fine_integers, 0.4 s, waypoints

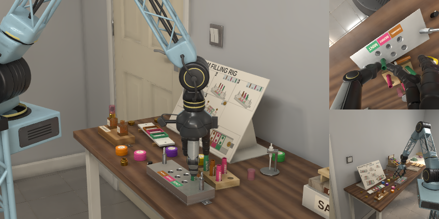R 359 -468 874, 6 3 -100, 85 52 7, 9, tips 0 -18 175, 30 97 176, 0 14 178, -30 101 174. Base. Camera -732 -1222 1452, 75 59 -30, 62 -79 0
35890,-46820,87439,15115,27042,881,883,0,-1792,17535,3034,9744,17565,0,1421,17751,-3034,10117,17368,0,0,0

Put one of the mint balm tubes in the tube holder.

35823,-46804,87110,15152,27086,799,1203,0,-1990,17548,3034,9704,17584,0,1601,17770,-3034,9704,17584,-3,0,-1
